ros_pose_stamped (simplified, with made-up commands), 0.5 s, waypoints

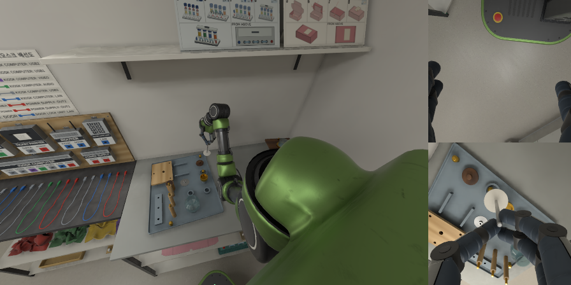R 550 -497 1078, 4 -3 -100, -98 -21 -4, 0, tips 0 -7 145, 12 8 147, -12 4 145. L 74 220 742, 12 0 -99, -99 0 -12, 126, tips 0 75 145, 12 -74 147, -12 -74 147. Base. Head -47 41. Camera 89 -63 1616, 52 -55 -65, -73 -68 0
right_pose: {position: {x: 0.5499, y: -0.4974, z: 1.0777}, orientation: {x: -0.778, y: 0.627, z: -0.026, w: 0.002}}
right_gripper: {position: 0.0000}
right_thumb: {thumb_x: 0.0000, thumb_y: -0.0072, thumb_z: 0.1453}
right_index: {index_x: 0.0115, index_y: 0.0077, index_z: 0.1472}
right_middle: {middle_x: -0.0115, middle_y: 0.0042, middle_z: 0.1454}
left_pose: {position: {x: 0.0742, y: 0.2202, z: 0.7423}, orientation: {x: -0.704, y: 0.707, z: -0.044, w: 0.045}}
left_gripper: {position: 0.1261}
left_thumb: {thumb_x: 0.0000, thumb_y: 0.0752, thumb_z: 0.1454}
left_index: {index_x: 0.0115, index_y: -0.0741, index_z: 0.1465}
left_middle: {middle_x: -0.0115, middle_y: -0.0741, middle_z: 0.1465}
base: {forward: 0.0000, left: 0.0000, turn_left: 0.000}
head: {pan: -0.817, tilt: 0.710}

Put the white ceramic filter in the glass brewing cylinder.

right_pose: {position: {x: 0.4390, y: -0.6689, z: 1.1168}, orientation: {x: -0.714, y: 0.695, z: -0.087, w: -0.017}}
right_thumb: {thumb_x: 0.0000, thumb_y: -0.0038, thumb_z: 0.1440}
right_index: {index_x: 0.0115, index_y: 0.0010, index_z: 0.1444}
right_middle: {middle_x: -0.0115, middle_y: 0.0033, middle_z: 0.1451}
left_pose: {position: {x: 0.0740, y: 0.2201, z: 0.7424}, orientation: {x: -0.704, y: 0.707, z: -0.044, w: 0.044}}
base: {forward: -0.0001, left: 0.0002, turn_left: 0.000}
